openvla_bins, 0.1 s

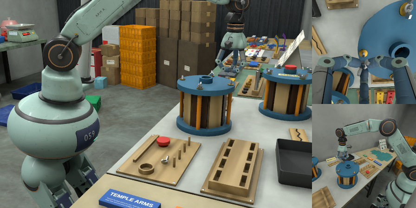R 284 -119 1196, -1 94 33, -55 -28 78, 11, tips 0 -15 132, 11 6 132, -10 6 132. Base. Camera 516, 0 -94 -33

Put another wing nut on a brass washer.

129 133 130 128 128 128 0 128 128 128 128 128 128 128 128 128 128 128 128
